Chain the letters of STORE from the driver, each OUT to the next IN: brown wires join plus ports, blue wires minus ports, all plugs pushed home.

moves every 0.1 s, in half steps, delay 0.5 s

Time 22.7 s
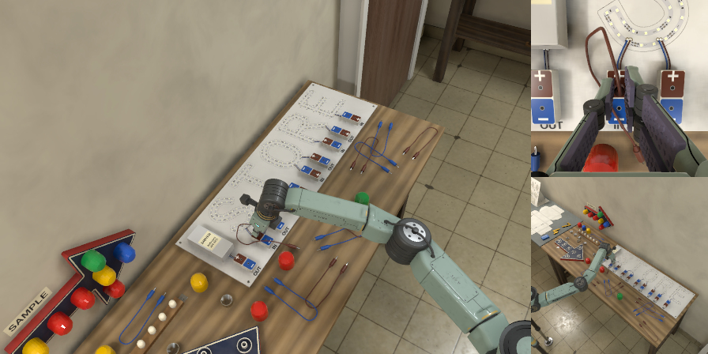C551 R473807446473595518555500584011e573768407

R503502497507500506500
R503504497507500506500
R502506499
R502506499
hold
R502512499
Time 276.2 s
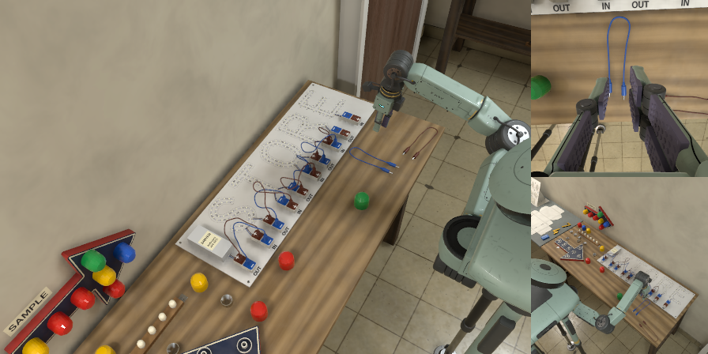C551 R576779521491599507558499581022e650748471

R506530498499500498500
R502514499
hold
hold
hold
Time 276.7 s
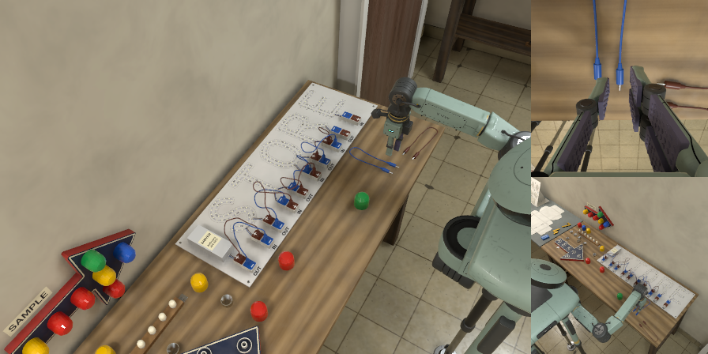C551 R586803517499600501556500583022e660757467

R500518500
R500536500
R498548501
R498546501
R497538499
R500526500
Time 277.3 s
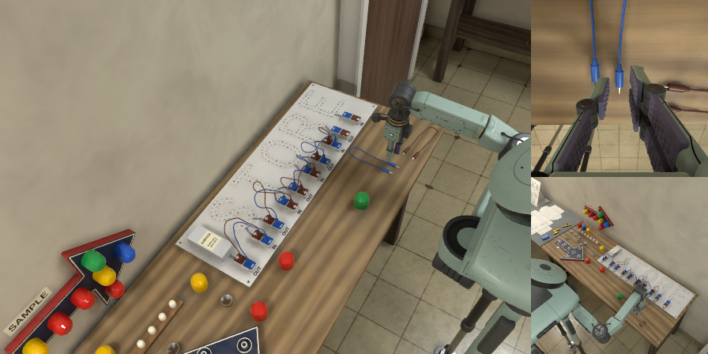C551 R586805516500600500556500583022e661759467

R500512500
R500504500
hold
R500500500500500500488
hold
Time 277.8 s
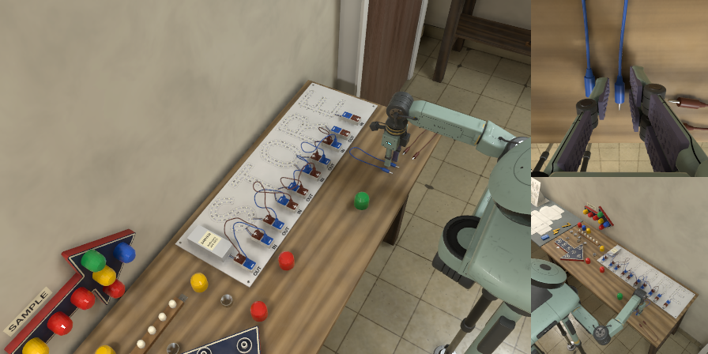C551 R586815517500600500556500583022e661764468

hold
hold
hold
hold
hold
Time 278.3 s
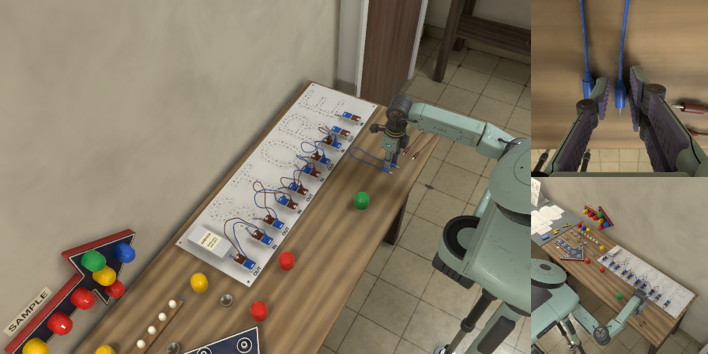C551 R586818516500600500556500583021e662765468

hold
R500480500
R500456500
R500424500505500507500
R498400501509500514500
R498388501512500521500
R498386501516500526500
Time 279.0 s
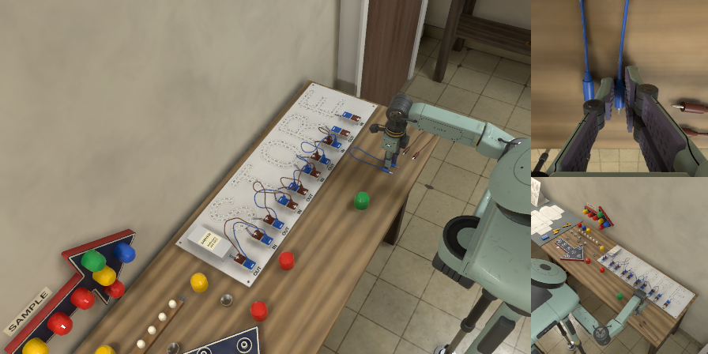C551 R586818516500600500556500583011e662765468

R499388503519500529500
R499390503521498533500
R497390503522498535500
R497388503524500536500
R496388501525500538500
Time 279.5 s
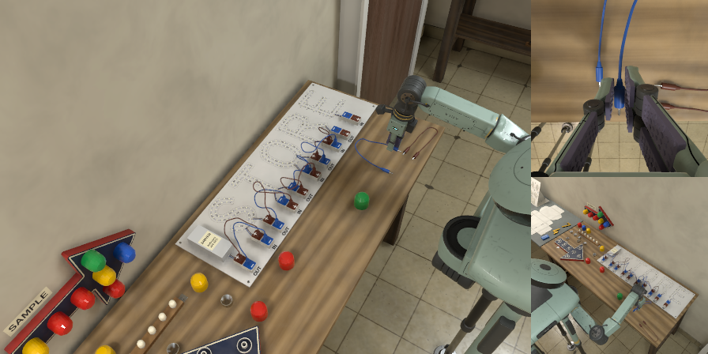C551 R585794517488599508556500583011e664757464

R499390503525500538500
R500390506525500538500
R501392515522498536500
R507402540522498535500
R514424565520500531500
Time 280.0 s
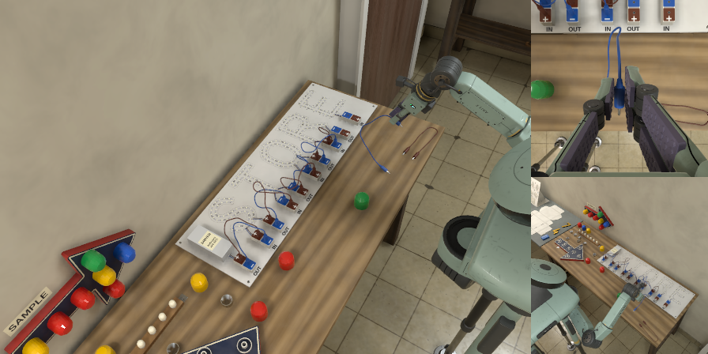C551 R585763517459587527556500583011e672756456

R518456583519500527500
R522484588515500522500
R517502568509500514500
R511506545505502509500
R504504522
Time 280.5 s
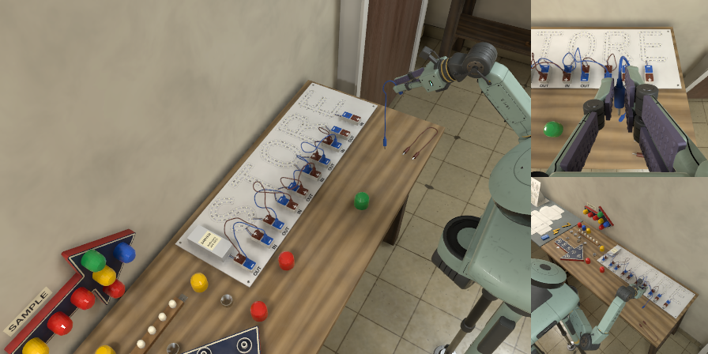C551 R586736523434562543555500584011e675760453

R501504508
R501502502
hold
hold
hold
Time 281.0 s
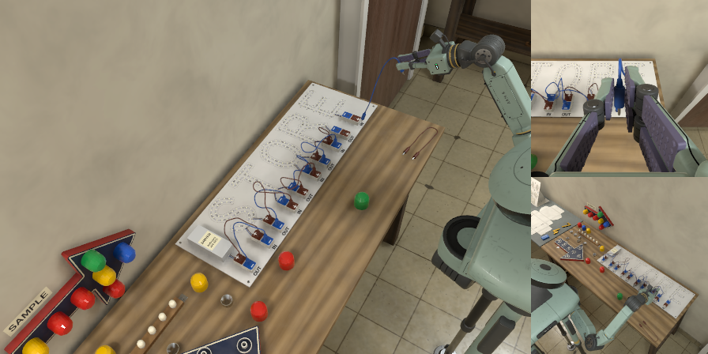C551 R590732540426548548555501584011e672767459

hold
hold
hold
hold
hold
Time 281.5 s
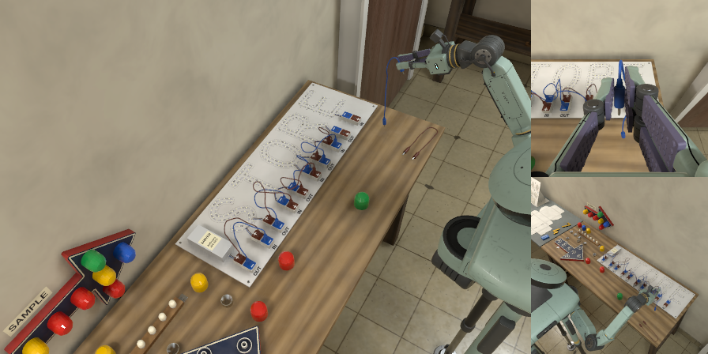C551 R590732540426548548555500584011e672768459

hold
hold
hold
hold
hold
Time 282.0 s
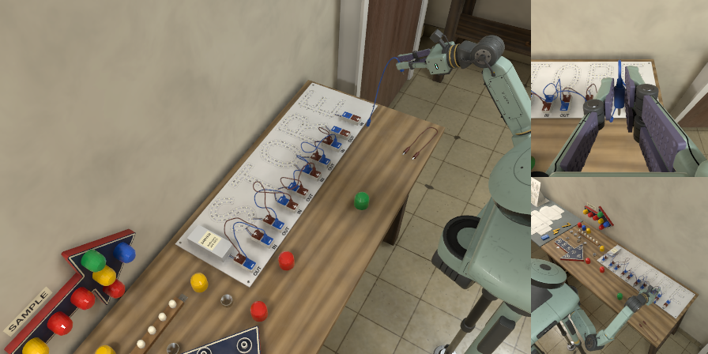C551 R590732540426548548555501583011e672768459

hold
hold
hold
hold
hold
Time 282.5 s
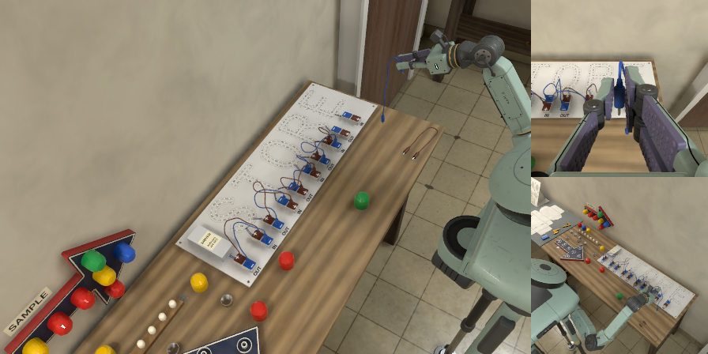C551 R590732540426548548555501583011e672768459

hold
hold
hold
hold
hold
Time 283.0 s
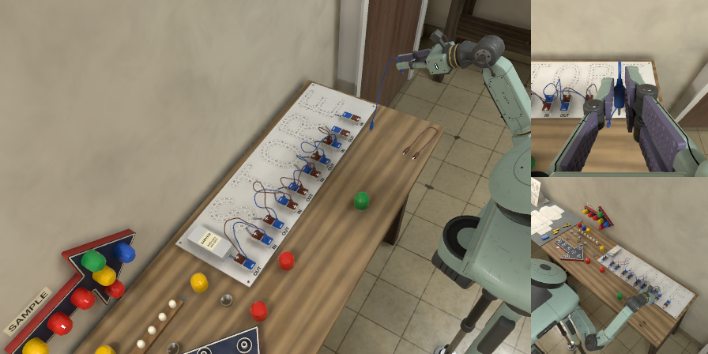C551 R590732540426548548555501584011e672768459

hold
hold
hold
hold
hold
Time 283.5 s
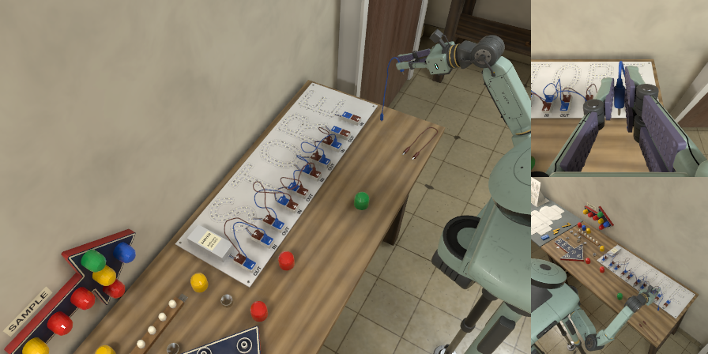C551 R590732540426548548555501583011e672768459

hold
hold
hold
hold
R500518500
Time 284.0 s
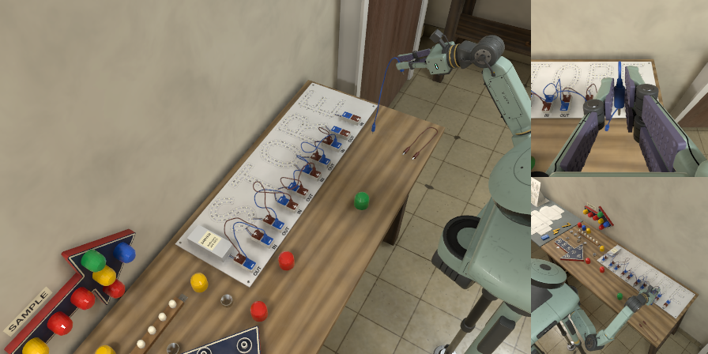C551 R590732540426548548555501584011e672768459

R498542501
R493572505
R488596509
R482606513
R472610517
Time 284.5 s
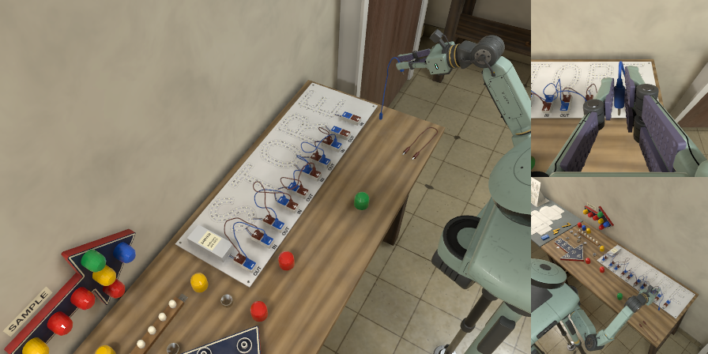C551 R590733540426547548555500584011e672768459

R462604523
R452600531
R444592538
R441584542
R434576546502500499500
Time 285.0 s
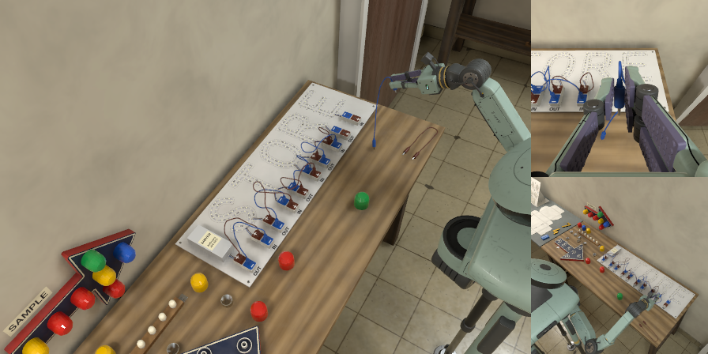C551 R587752542426547548555501583011e674782457

R426572554
R425564561
R428558565
R446556565
R468552561
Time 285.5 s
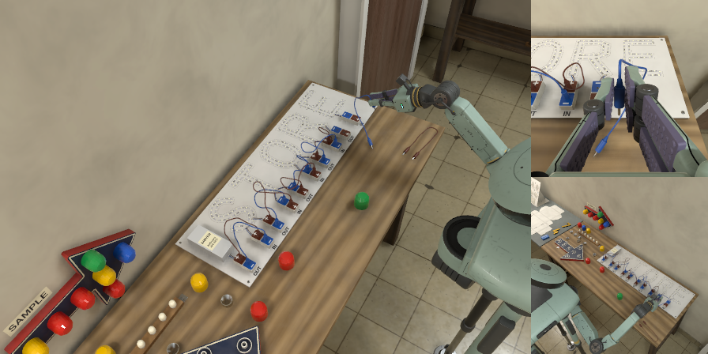C551 R573780552426547548555501584011e668796460

R490544547
R503530531
R506512515
hold
R503498501
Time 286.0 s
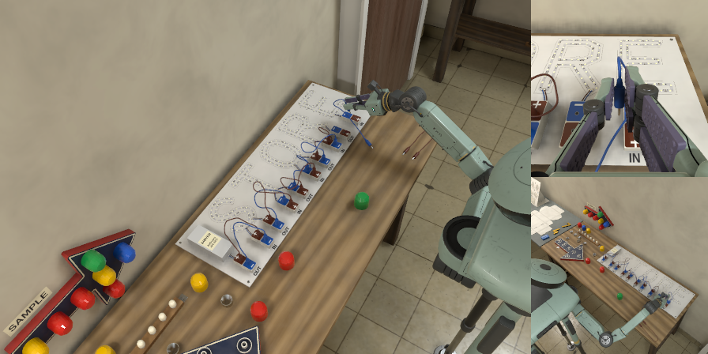C551 R555797568426547548554500584011e653800471

hold
hold
hold
hold
hold
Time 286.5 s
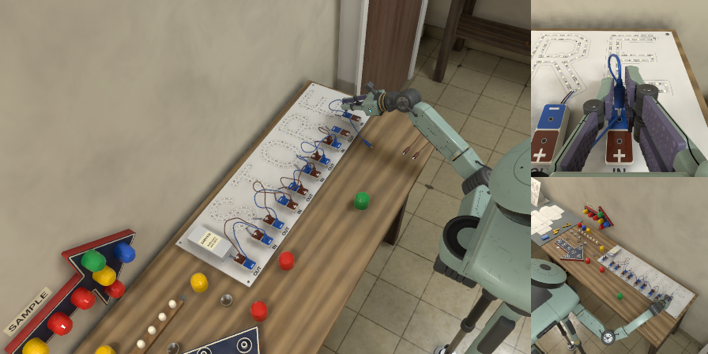C551 R554803574426547548555500584011e648802473

hold
hold
hold
hold
hold
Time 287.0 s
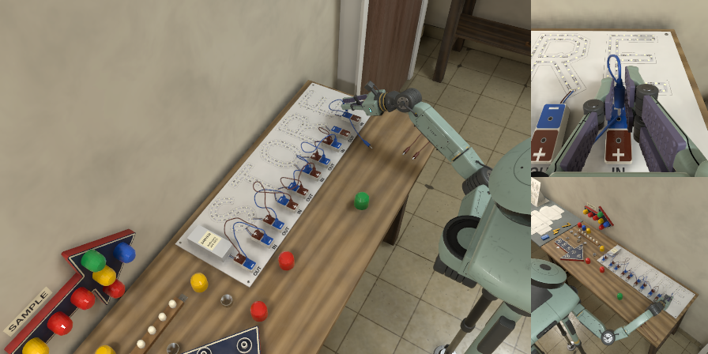C551 R555803574426547548555500584011e648802473

hold
hold
hold
hold
hold
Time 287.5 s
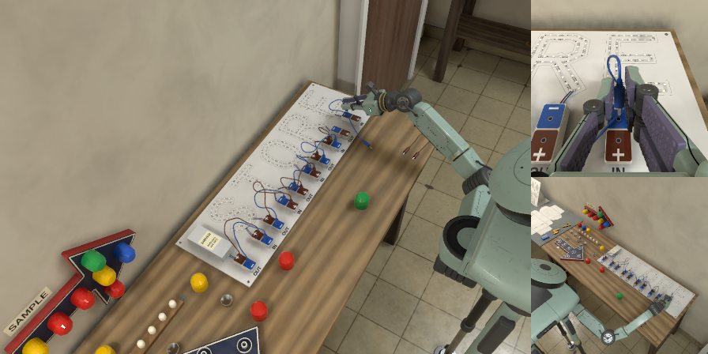C551 R555803574426547548555500584011e648802473

hold
hold
hold
hold
hold
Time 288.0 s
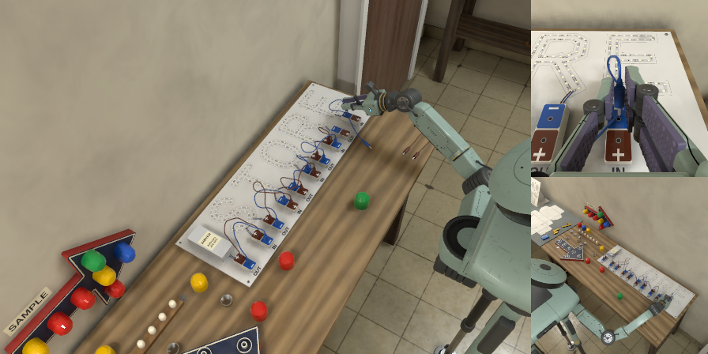C551 R555803574426547548555500584011e648802473

hold
hold
hold
hold
hold
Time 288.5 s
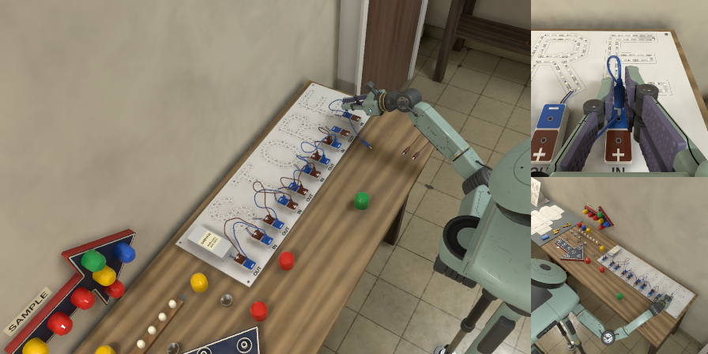C551 R555803574426547548555500584011e648802473

hold
hold
hold
hold
hold
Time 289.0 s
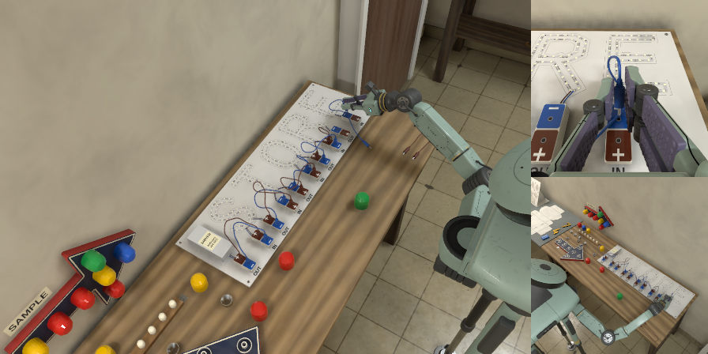C551 R555803574426547548555500584011e648802473

hold
R498490490
R495480481
R488470464
R478466448
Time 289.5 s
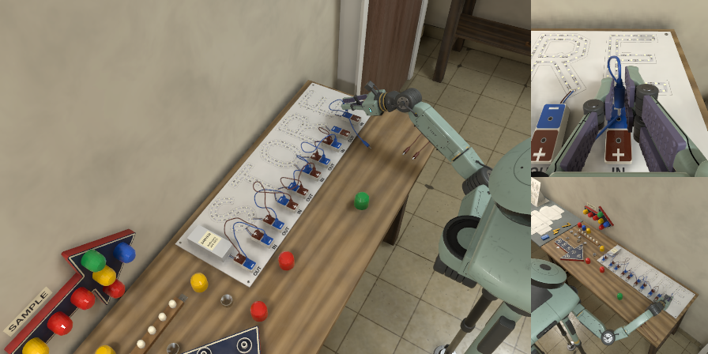C551 R555803574426547548555500584011e648802473

R467478442
R457492443
R457508454
R466516472
R490512502
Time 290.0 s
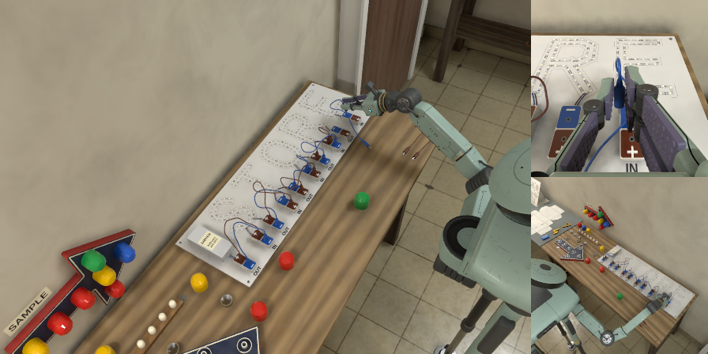C551 R553798568426547549555500584011e650801472

R512506525
R533504547
R539508558
R536514555
R534520549
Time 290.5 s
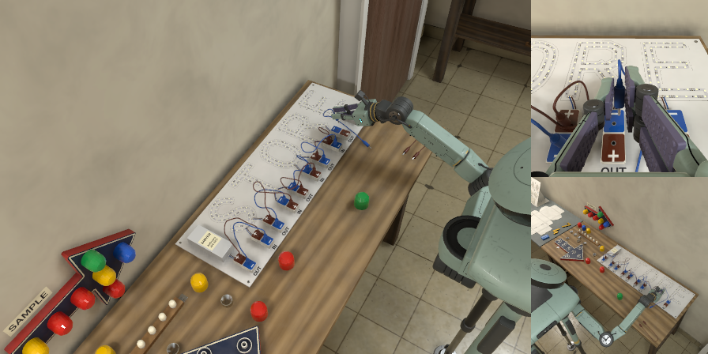C551 R544798557426547549555500584011e652801471

R524518536
R514512520
R505506509
R503502503
hold
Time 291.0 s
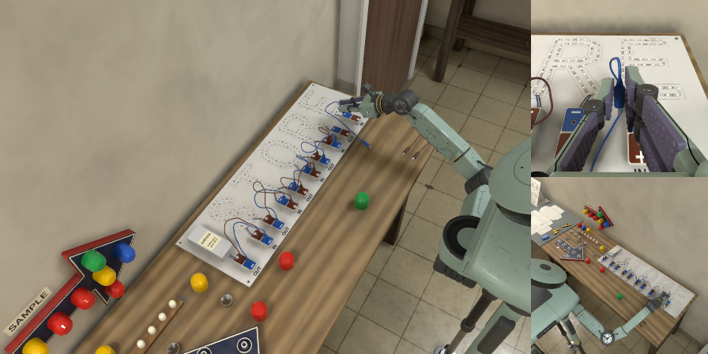C551 R552800570426547548555500584011e650801472

hold
hold
hold
hold
hold
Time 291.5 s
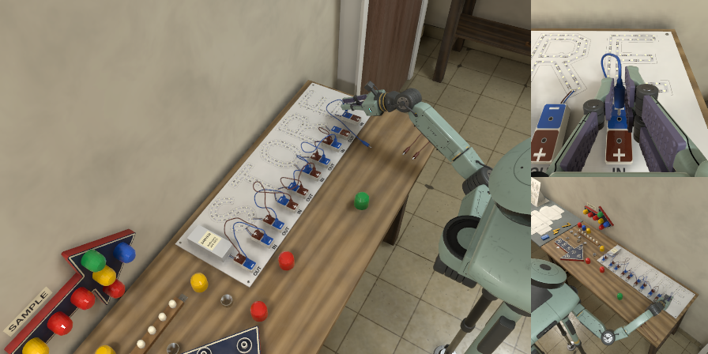C551 R555803574426547548555500584011e648802473

hold
hold
hold
hold
hold
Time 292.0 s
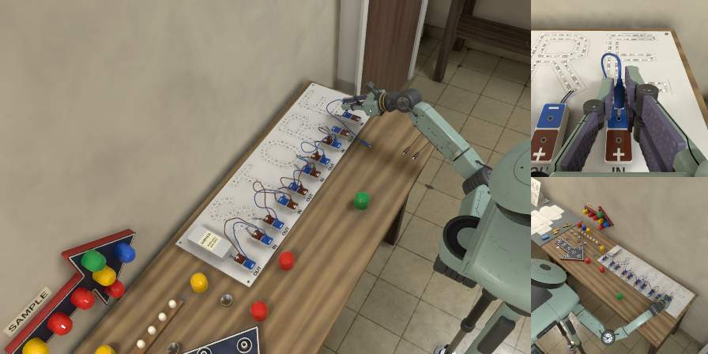C551 R555803574426547548555500584011e648802473

hold
hold
hold
hold
hold
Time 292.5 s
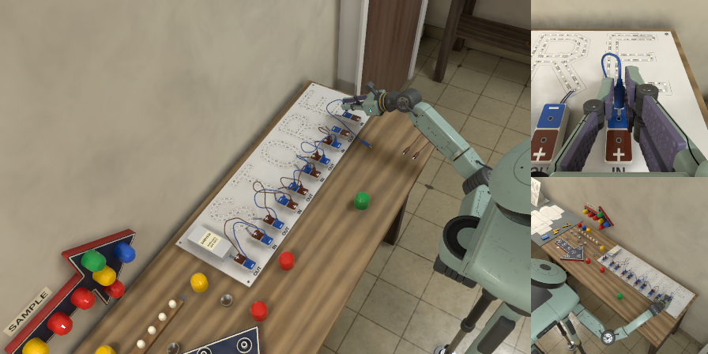C551 R555803574426547548555500584011e648802473

hold
hold
R500506500
R500514500
R500516500
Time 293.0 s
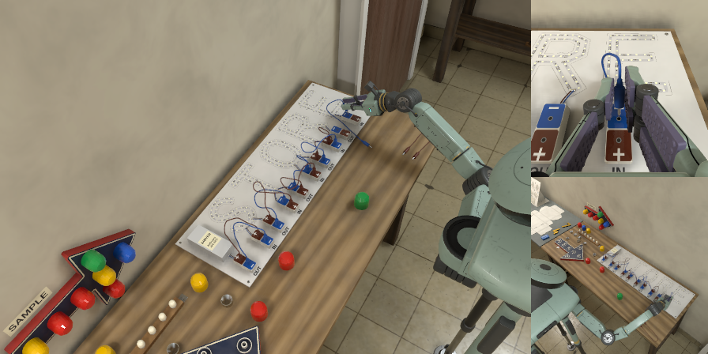C551 R555803574426547548555500584011e648802473

R502512499
R502506499
R502504499
hold
R502504499
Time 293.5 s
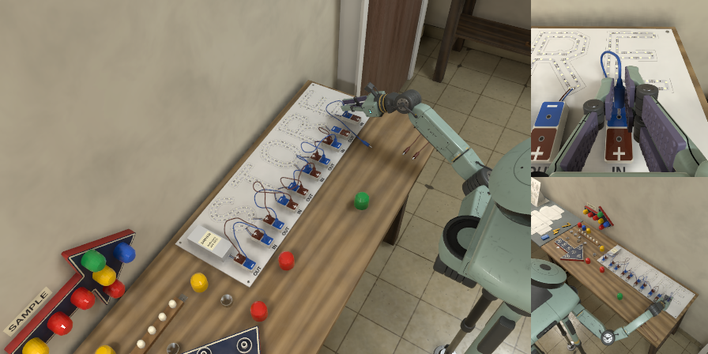C551 R555804574426547548555500584011e648803473

hold
hold
R503502497495500493500
R507500495490500485500
R507500495482500475500
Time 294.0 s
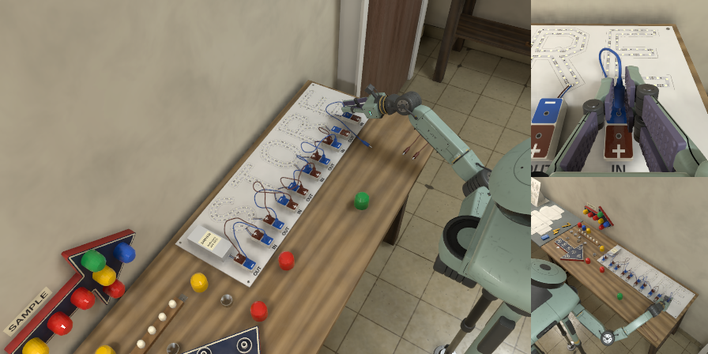C551 R555806573426547548555500584012e649804472

R505502496476500464500
R502504499470500454500
R498504501465500447500
R495504504465500447500
R493504505468500450500
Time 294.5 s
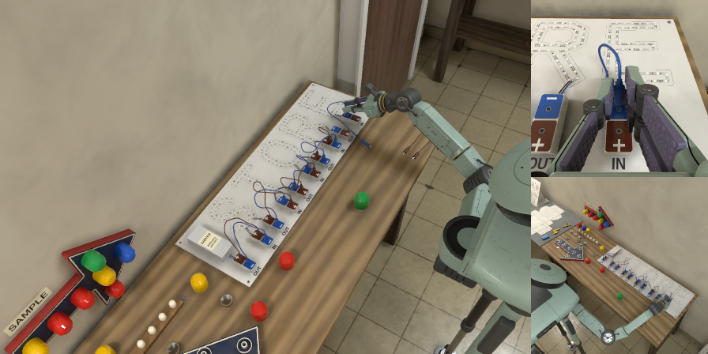C551 R556806573429552547555500584012e649800473

R494502502476500460500
R496502501483500472494
R498500501490502485494
R500500500498502494494
hold
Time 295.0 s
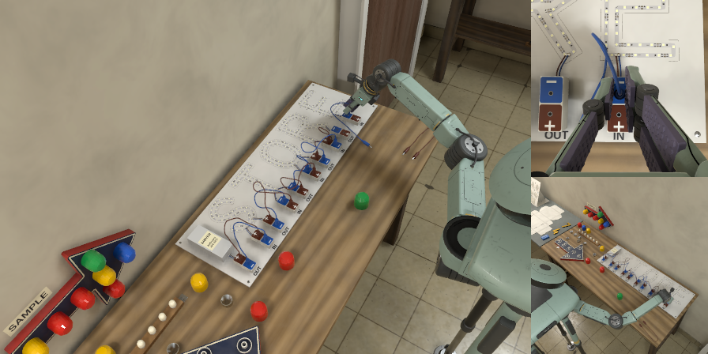C551 R556806573462589524554501584012e631775484

hold
hold
R500500500
hold
hold
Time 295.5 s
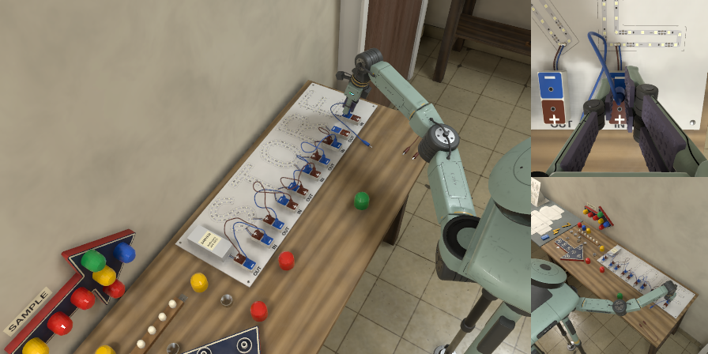C551 R555806573479597514555500584011e610766487

hold
hold
hold
hold
hold
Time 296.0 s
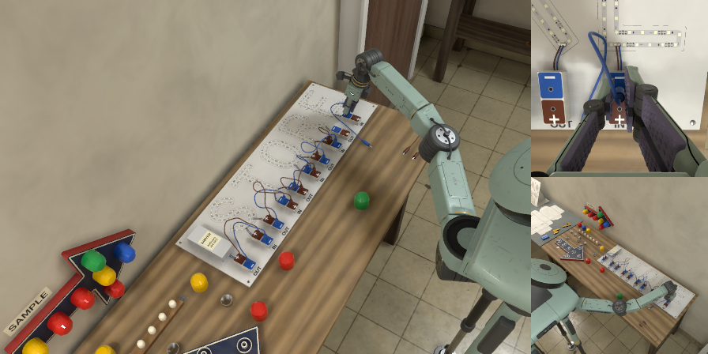C551 R555806573478597514555500584011e610766487

hold
hold
hold
R500504500
R500506500497500499500
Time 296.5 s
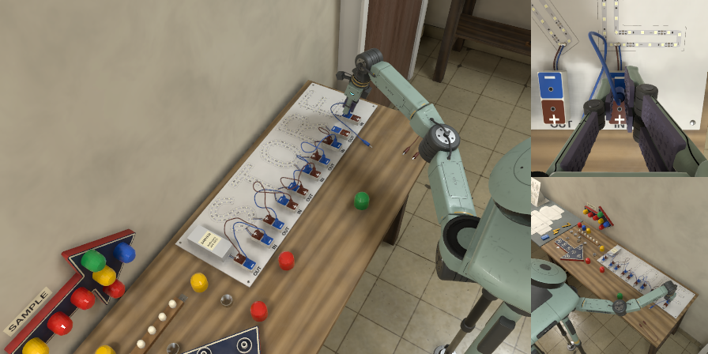C551 R555806573478597514555500584011e610766487

R500512500
R500520500
R500526500
R500528500
R500534500
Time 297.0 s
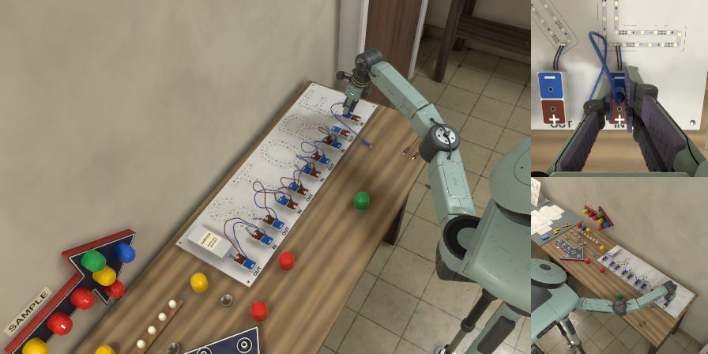C551 R555806573478597514555500584011e610766487

R500536500
R500536500
hold
hold
R500512500
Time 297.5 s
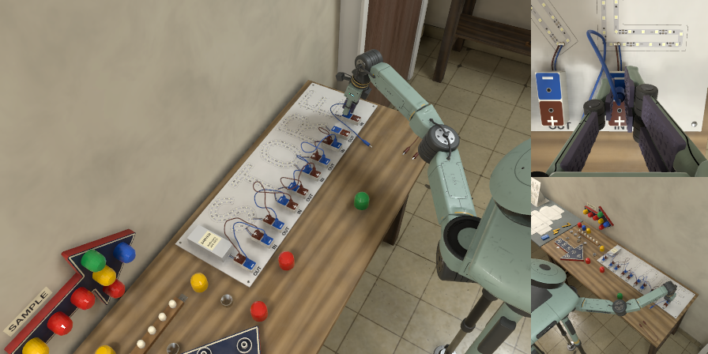C551 R555807573478597514555500584011e610767487

R500498500
R500496500
hold
hold
R502496499500500500510
R502496499500500500506
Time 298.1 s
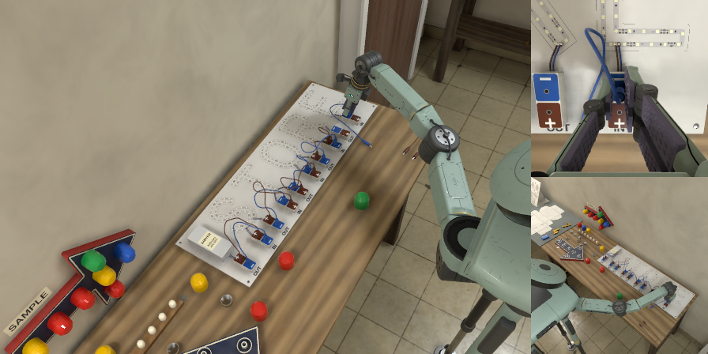C551 R555809573478597514555500584011e610767487

hold
R500500500
R501490497
R507472495
R512444491500500500505
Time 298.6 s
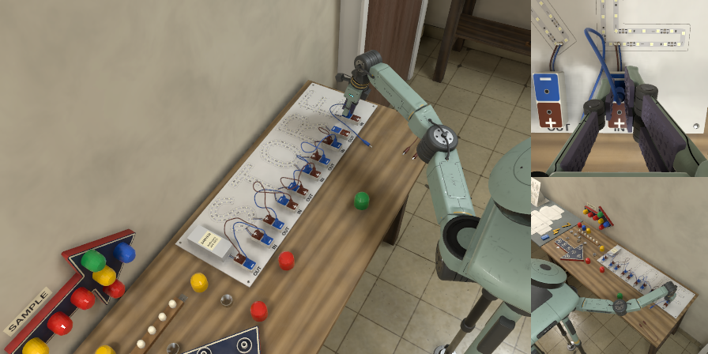C551 R555809573479597513555501584011e609767487

R515414488
R516394485497502497500
R513384482493508494500
R512400463490512491500
R518418435487514488500
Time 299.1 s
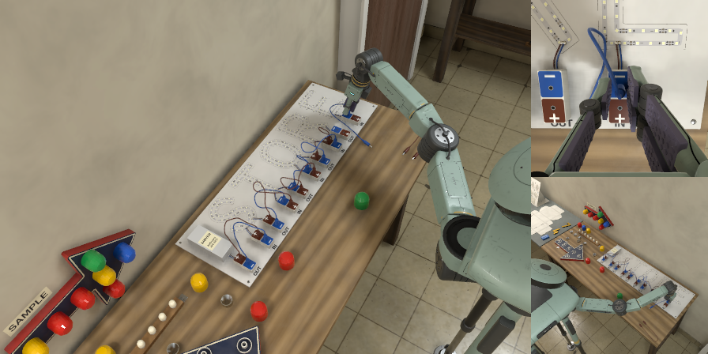C551 R556805573479597513555501584017e610765486

R527464419485516484500
R530518414487518483500
R525568424487516483500e589526498
R520598441486516486500e566526499
R513608461487514488500e540522498
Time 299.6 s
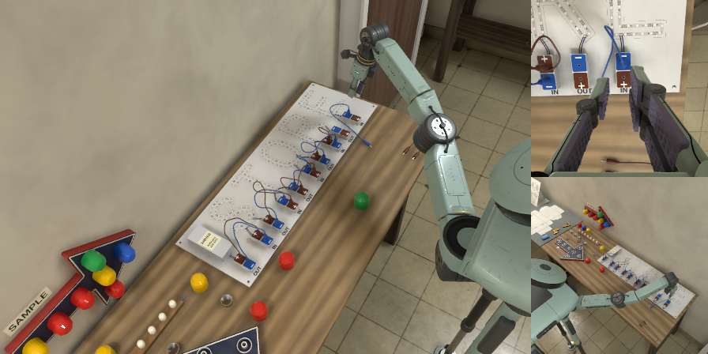C551 R559779567483598510559502581022e604750483

R510606475490510491500e527528503
R506586483493506494500
R503560490
R502534495
hold
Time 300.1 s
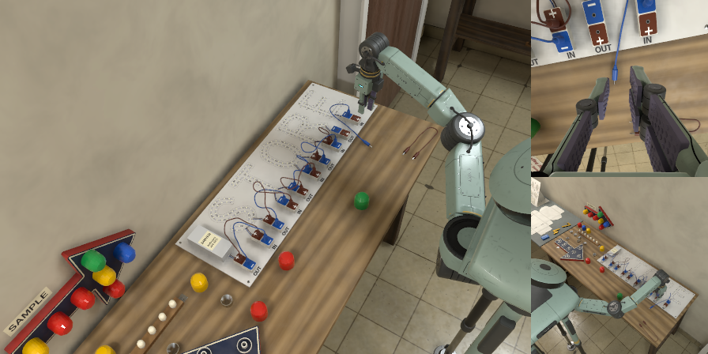C551 R566785548498600501571501571022e624751482

hold
hold
R498518501499500498500
R497538503
R499550503497500497500
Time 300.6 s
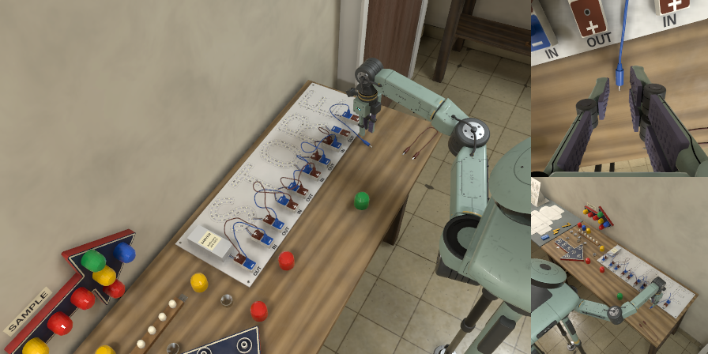C551 R567804544503600497574500567022e629758483

R500548500497500497500
R500536500
R500526500
hold
R500504500
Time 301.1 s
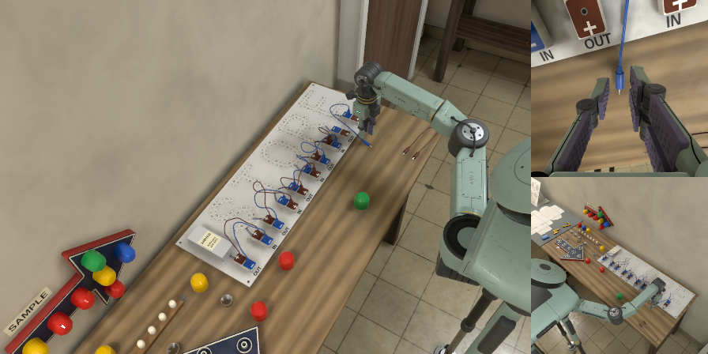C551 R567807544503600496574500567022e629759483

hold
R500500500500500500488
hold
hold
hold
